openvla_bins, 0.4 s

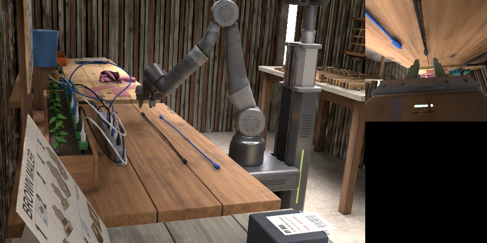R -164 -73 1921, -24 51 83, -96 3 -29, 36. Base. Camera 1275, 5 -97 -25

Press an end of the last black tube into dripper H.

128 130 130 128 128 128 83 128 128 128
